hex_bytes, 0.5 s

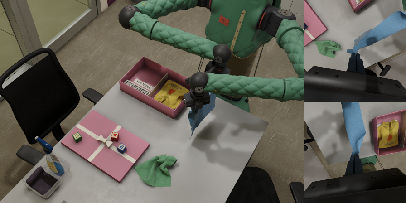R 321 1270 1100, -1 100 0, -83 -1 56, 2. L 210 1274 933, 1 100 0, 98 -1 20, 2. Base. Camera 2324, 1 79 61, 100 -1 0

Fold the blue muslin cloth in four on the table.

80D7FF888800800800FFF7D07CC8197FF80481AFFF800800800
